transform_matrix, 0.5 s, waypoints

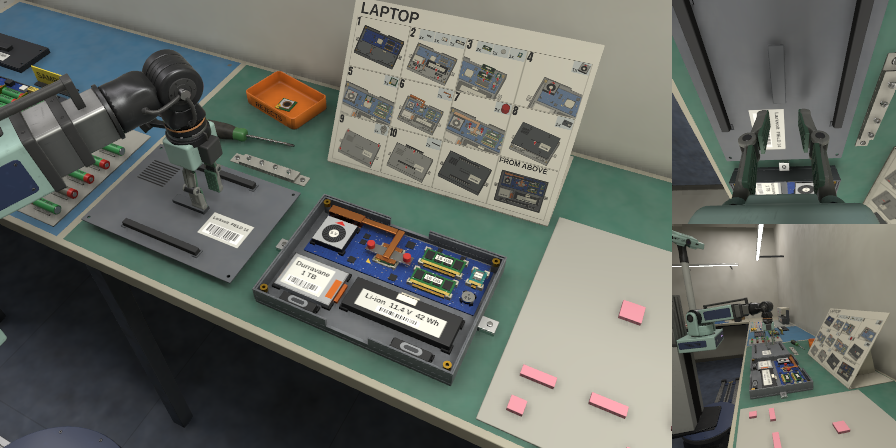R 505 -253 63, 0 -1 -100, 100 -1 0, 34. Base. Camera -59 -847 820, 58 35 -74, 46 -88 -6
matrix: 0.014 1.000 0.003 0.505 1.000 -0.014 -0.008 -0.253 -0.008 0.003 -1.000 0.063; gripper: 0.034
base: 0.000 0.000 0.000

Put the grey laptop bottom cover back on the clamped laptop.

matrix: 0.013 1.000 -0.002 0.499 1.000 -0.013 0.002 -0.210 0.002 -0.002 -1.000 0.057
base: 0.000 -0.001 0.000
